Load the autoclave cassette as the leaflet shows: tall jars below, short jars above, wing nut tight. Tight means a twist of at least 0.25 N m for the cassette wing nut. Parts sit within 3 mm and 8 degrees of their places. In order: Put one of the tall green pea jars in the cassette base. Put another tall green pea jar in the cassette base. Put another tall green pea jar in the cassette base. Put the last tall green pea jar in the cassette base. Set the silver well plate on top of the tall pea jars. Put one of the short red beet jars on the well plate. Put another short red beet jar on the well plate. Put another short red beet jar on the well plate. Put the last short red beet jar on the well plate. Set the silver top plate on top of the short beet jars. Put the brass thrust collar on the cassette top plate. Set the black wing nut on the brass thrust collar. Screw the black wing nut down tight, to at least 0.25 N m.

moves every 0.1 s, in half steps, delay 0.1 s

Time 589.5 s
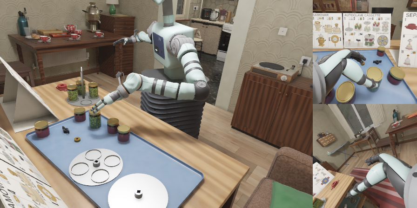C527 R432598683454529416415511551080t513490603i518589604m503590605e545596706 L442622470435571528539500592070t513503604i518419605m503420605e554597473

hold
hold
L494518504498500502500
L486538508
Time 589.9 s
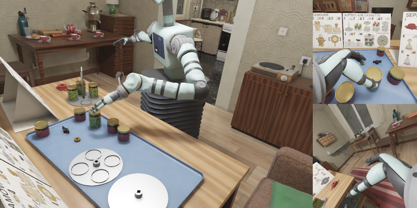C527 R432598683454529416415511551080t513490603i518589604m503590605e545596706 L442623470435571527539500592070t513503604i518419605m503420605e554597473

L482548508
L482550508
L486540508
L492526506
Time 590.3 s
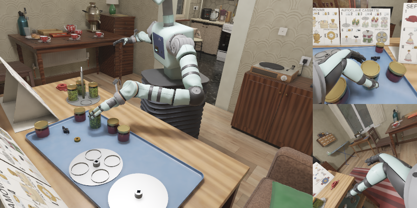C527 R432598683454529416415511551080t513490603i518589604m503590605e545596706 L438633472435571527539501592070t513503604i518419605m503420605e550605476

L496512504
L500504502
hold
hold
Lt499497500i500503500m500503500
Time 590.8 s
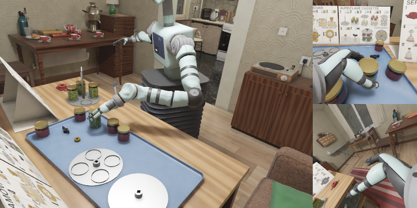C527 R432598683454529416415511551080t513490603i518589604m503590605e545596706 L437635473435571527539501592070t513503604i518419605m503420605e549608478

Lt499491500i500508500m500508500
Lt500488500i500512500m500512500
Lt500488500i500512500m500512500
Lt500489500i500511500m500512500
Lt499500500i500501500m500500499
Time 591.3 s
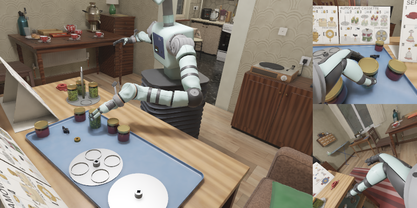C527 R432598683454529416415511551080t513490603i518589604m503590605e545596706 L437635473435571527539501592050t513492605i518430605m503430606e549608478

Lt500492499i500503499m500501499
Lt501483498i499507499m500503499
L500500500t501478497i499511499m500506499
L500492500i499512499m500507499
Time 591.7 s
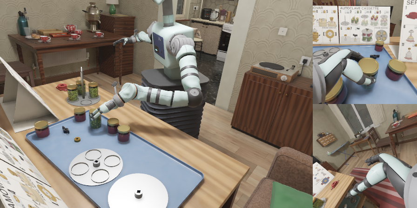C527 R432598683454529416415511551080t513490603i518589604m503590605e545596706 L437635473435571527539501592047t513491604i518432605m503430605e549608478

L502482502t502479497i500515498m501510498
L502472510500502502500
L500466520500504502500
L500466542500506500500e492482488
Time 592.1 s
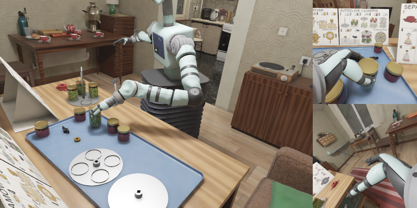C527 R432598683454529416415511551080t513490603i518589604m503590605e545596706 L437631474435570528540501592046t512490604i518433605m504431605e549606477

L498472562500510500500
L496486582500514500500
L496496594500516500500
L496500600500518500500
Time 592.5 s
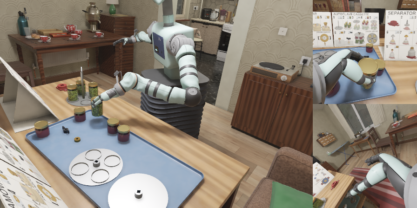C527 R432598683454529416415511551080t513490603i518589604m503590605e545596706 L436626489437571533547501588046t512490604i518433605m504431605e547606477

L494502600502518500500e468526514
L486502596502516500500e456526516
L474502590500518500500e446526518
L458500580500518500500e434520520
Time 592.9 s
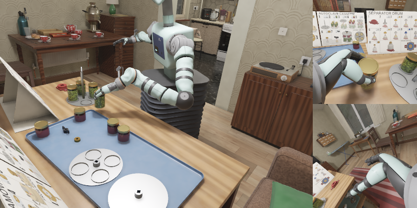C527 R432598683454529416415511551080t513490603i518589604m503590605e545596706 L433626511442571541558501582046t512490605i518433605m504431605e540613481

L444502570500518500500t503478497i499513498m500509499e422514520
L430502560500516500500e416506520
L422504552502516500500e414498522
L430506542502514502500e428494520
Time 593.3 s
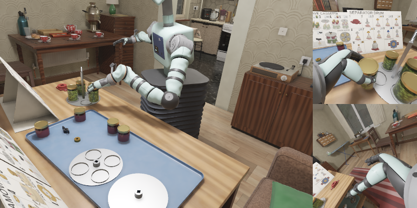C527 R432598683454529416415511551080t513490603i518589604m503590605e545596706 L420627526448571547568501574046t513490605i518433605m503431606e524618486

L446510532500510502500
L466512520500506500500
L482512508500504500500
L494508502
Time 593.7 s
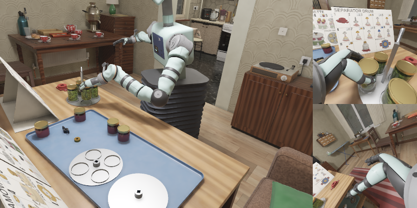C527 R432598683454529416415511551080t513490603i518589604m503590605e545596706 L409629533451571551573501569046t513490605i517433605m503431606e511617491

hold
hold
hold
hold
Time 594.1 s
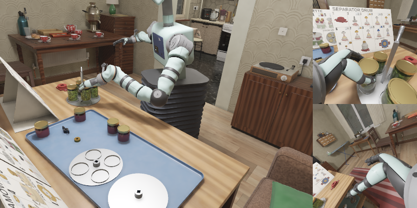C527 R432598683454529416415511551080t513490603i518589604m503590605e545596706 L408630533451571551573501568046t513490605i517433605m503431606e511617491

L504500498
L504500496
hold
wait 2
L502506500
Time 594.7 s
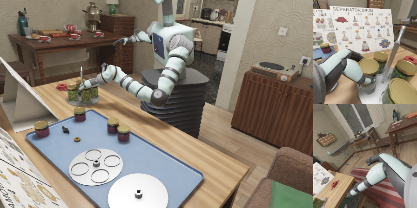C527 R432598683454529416415511551080t513490603i518589604m503590605e545596706 L408630532451571551573501568046t513490605i517433605m503431606e511617491

L500514500
L500518500
L502520500
L502518500
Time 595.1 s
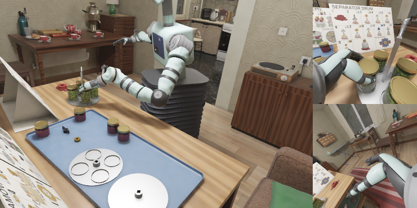C527 R432598683454529416415511551080t513490603i518589604m503590605e545596706 L408633533452571551573501568046t513490605i517433605m503431606e511618492

L502512500498500500500
L502506500
L502502500500500500500
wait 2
L502502500t501489499i500507499m500504499
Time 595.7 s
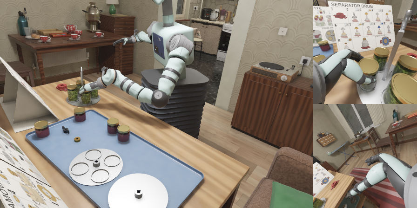C527 R432598683454529416415511551080t513490603i518589604m503590605e545596706 L408635533452571551573501568048t513492605i518431606m503431606e512619492

Lt500499500i500500501m500501500
Lt500501500i500499500m500499500
Lt500501500i500499500m500498500
Lt500502500i500498500m500498500
Lt500502500i500497500m500497500
Lt500508500i500491500m500492500
Lt500509500i500490500m500491500
hold
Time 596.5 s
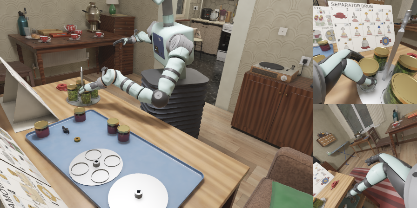C527 R432598683454529416415511551080t513490603i518589604m503590605e545596706 L408635533452571551573501568059t513497605i518425606m503425606e512619493

hold
hold
hold
L506486496
L512472490500498500500
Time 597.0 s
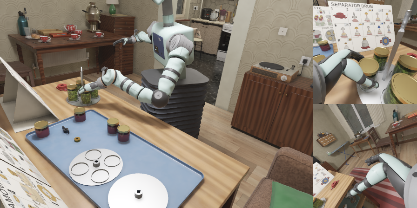C527 R432598683454529416415511551080t513490603i518589604m503590605e545596706 L408635533452571551573501568070t513503605i518420606m503420606e512619493

L528468482500494500500
L544470474500488500500e528494480
L562482464500478500500e546504484
L576494456500472500500
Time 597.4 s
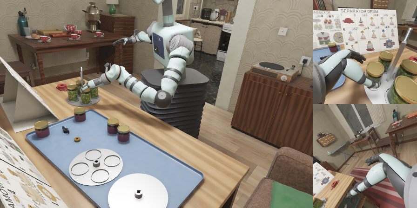C527 R432598683454529416415511551080t513490603i518589604m503590605e545596706 L415628528448571547568501573070t513503605i518420606m503420606e516618489

L582504448500468498500
L580510440500464498500
L568512428500464500500e566506502
L552512418498464498500e554498498
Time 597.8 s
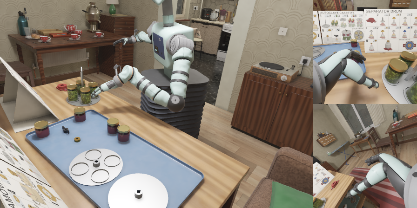C527 R432598683454529416415511551080t513490603i518589604m503590605e545596706 L433628513438571532545500589070t513503605i518420606m503420606e535622489

L538512408498464498500e540496498
L530514402500462498500e532496498
L526514400500462498500e524498498
L526512398498462498500e518498498
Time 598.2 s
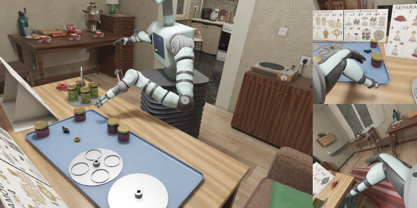C527 R432598683454529416415511551080t513490603i518589604m503590605e545596706 L439630495433572516523500597070t513503605i518420606m503420606e542621488

L526512398498462500500e512498498
L526510398498462500500e506498498
L524510398500464498500e500498498
L524512398500464498500e494498498
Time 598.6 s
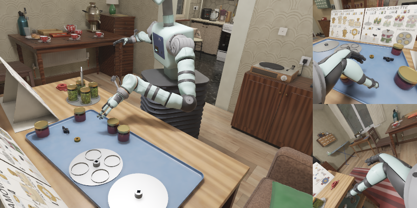C527 R432598683454529416415511551080t513490603i518589604m503590605e545596706 L445632472432573497496500600070t513503605i518420606m503420606e545620488

L524512398498462500500e490498496
L526512398498462500500e484498496
L526510398500462498500e478498494
L524510398500462498500e472494492
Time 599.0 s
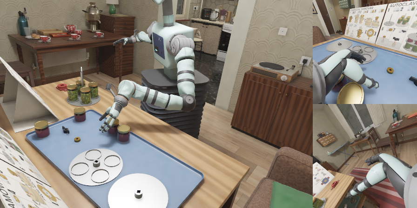C527 R432598683454529416415511551080t513490603i518589604m503590605e545596706 L450634449435573480470500595070t513503605i518420606m503420606e544619487

L522510398500464498500e462502500
L524510400500464500500e456506506
L524512404500464500500e454498498
L522510412498466498500e454484488
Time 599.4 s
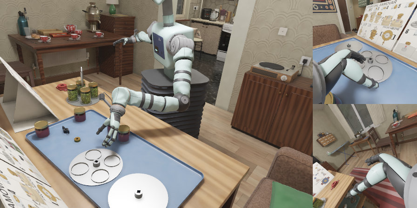C527 R432598683454529416415511551080t513490603i518589604m503590605e545596706 L455636424445574462443499582070t513503605i518420606m503420606e534619486

L518508428498472498500
L514506446500480500500
L508504470
L504502492498496500500
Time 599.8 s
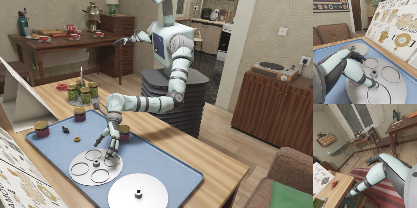C527 R432598683454529416415511551080t513490603i518589604m503590605e545596706 L458638412451575455431499573070t513503605i518420606m503420606e529616484

L502500500
hold
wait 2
L500502502
hold
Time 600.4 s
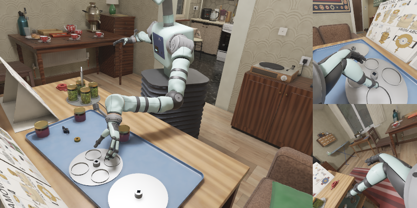C527 R432598683454529416415511551080t513490603i518589604m503590605e545596706 L458638411452574454431500572070t513503605i518420606m503420606e528616484

hold
hold
L498506498t500496500i500504500m500505500
L496512496t500490500i500509500m500510500
L496516494t499489500i500510500m500511500
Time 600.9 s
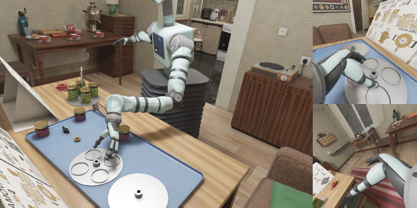C527 R432598683454529416415511551080t513490603i518589604m503590605e545596706 L458638411452574454431500572066t513501605i518422606m503422606e528616484

L494518494t499490499i500510499m500511499
L494520492t500492500i500508500m500505500
L494520492t500497500i500504500m500504500
L492520494t500501500i500501500m500501500
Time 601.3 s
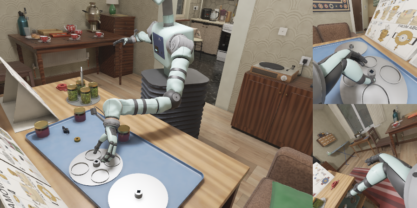C527 R432598683454529416415511551080t513490603i518589604m503590605e545596706 L456642409452574454431500572043t513489605i518433605m503433605e526615484

L492520494t500495499i500504499m500503499
L494518492t500499500i500501500m500501500
L496516494t500496500i500503500m500502500
L498510498t500500501i500499500m500499500
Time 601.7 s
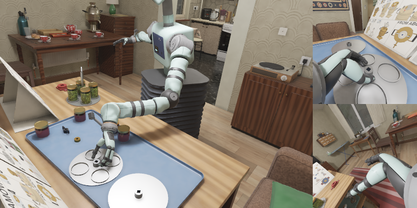C527 R432598683454529416415511551080t513490603i518589604m503590605e545596706 L454646408452574454431500572039t513487604i518436605m503435605e523615484

hold
Lm500499500
L502502500t500500499
Lt500496499i500502500m500502500
Lt500491499i500508500m500508500
Lt500488500i500511500m500512500
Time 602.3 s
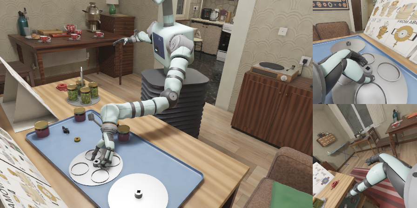C527 R432598683454529416415511551080t513490603i518589604m503590605e545596706 L454647408452574454431500572037t513485604i518436605m503435605e522615484

Lt500490500i500511500m500511500
Lt500497500i500502500m500501500
Lt501492497i500504498m500499499
Lt501488496i500506497m500501498
hold
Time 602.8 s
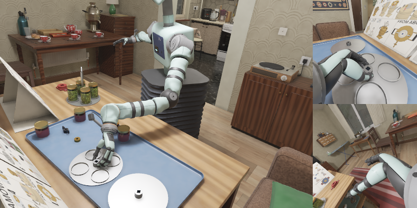C527 R432598683454529416415511551080t513490603i518589604m503590605e545596706 L454647408452574454431500572022t513478605i518443605m504443605e522615484

L502498500t501488497i499509498m500504499
L502490500t501491498i499508499
L502480500
L500462504500502500500t502489497i500509498e506490490
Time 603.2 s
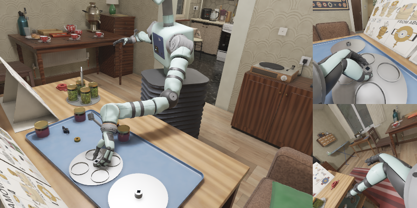C527 R432598683454529416415511551080t513490603i518589604m503590605e545596706 L454645407452574454431500572021t512477604i517444605m503444605e522614484

L498446512t503486496i500509497e508490488
L492436528500508500500t503485496i500510497m500504499
L484436546500514500500
L476444564500520500500t503484496i500511497
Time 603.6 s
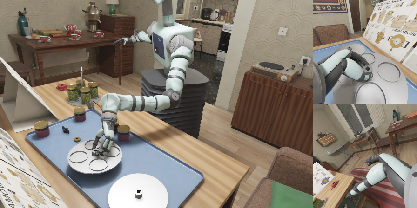C527 R432598683454529416415511551080t513490603i518589604m503590605e545596706 L453634412450575456434500575020t512477604i518444605m503444605e524614483

L470454580500526502500
L466460588500528502500e508512510
L466460590500528500500e502508508
L464464592500530500500e494510512
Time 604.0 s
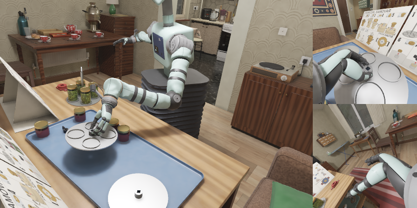C527 R432598683454529416415511551080t513490603i518589604m503590605e545596706 L446624429442574466449500586020t512476604i518444605m503444605e527617485

L464464592500530500500e488512514
L464462592500530500500e482508512
L464462594500530502500e478506512
L464462592502530502500e472506514
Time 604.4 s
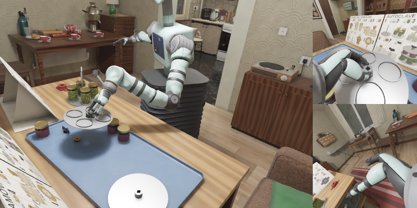C527 R432598683454529416415511551080t513490603i518589604m503590605e545596706 L437616449436574479469500595020t512476604i519444605m503444605e525619488

L464462592502532500500e464504514
L464462592500530500500e460502514
L464462594500530500500e456500516
L464464594502530500500e452496518
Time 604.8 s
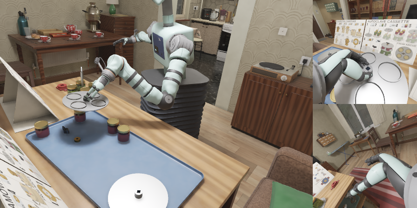C527 R432598683454529416415511551080t513490603i518589604m503590605e545596706 L429608470434574494491500600020t512476604i519444605m503444605e519621491

L464462592502530502500
L462462592500530502500
L464462592500530500500
L464462590500530500500t504485495e442484522
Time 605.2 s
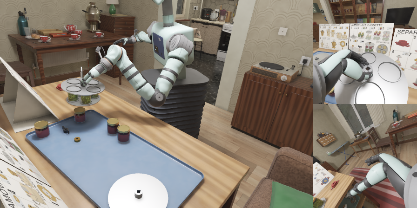C527 R432598683454529416415511551080t513490603i518589604m503590605e545596706 L420599493434575511516500599020t512476604i519444605m503444605e505620498

L464462590500530502500e444480518
L466466590502530502500e446480524
L466472590502530500500e448480528
L466478594500532500500e452480526
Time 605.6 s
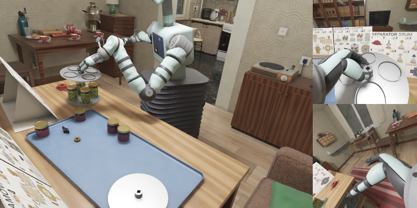C527 R432598683454529416415511551080t513490603i518589604m503590605e545596706 L413593511437574524535500594020t513476604i519444605m503444605e497617501

L468486596500532502500e458482524
L468494594502530502500e462482524
L470500592502530500500e466482524
L476504580500526500500e472484520
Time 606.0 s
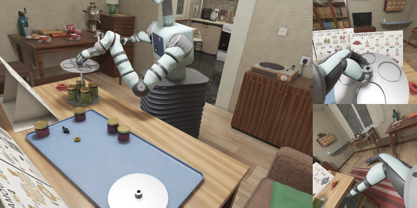C527 R432598683454529416415511551080t513490603i518589604m503590605e545596706 L405590532444574537556500583020t513476604i519444605m503444605e488613507

L480508564500522502500i498512496
L488512540502514502500
L496512520502508500500
L500508506
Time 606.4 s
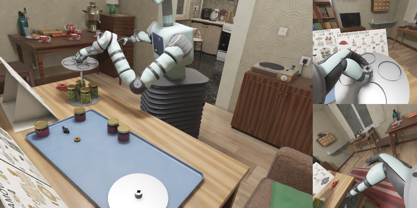C527 R432598683454529416415511551080t513490603i518589604m503590605e545596706 L401592545450574544567500575020t513476604i517444605m503444605e484612511

L502502500
hold
hold
hold
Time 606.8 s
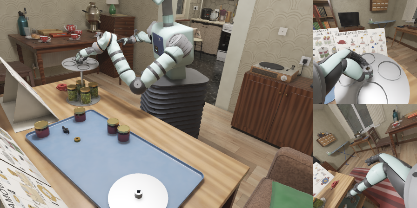C527 R432598683454529416415511551080t513490603i518589604m503590605e545596706 L401593546451574545567500574020t513476604i517444605m503445605e484612511

hold
hold
L506498496
hold
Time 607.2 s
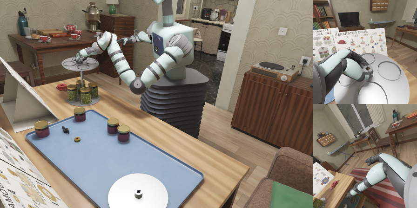C527 R432598683454529416415511551080t513490603i518589604m503590605e545596706 L401593546451574545567500574020t513476604i517444605m503445605e484612511

L504500498
L502500500
L502500500
L502504500496500500500
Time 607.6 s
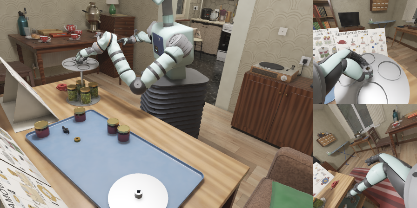C527 R432598683454529416415511551080t513490603i518589604m503590605e545596706 L401593546451574545567500574020t513476604i517444605m503445605e484612511

L502510500490500496500
L502514500488502494500t501484495m501502500
L502516502490502496500
L502518500494500498500
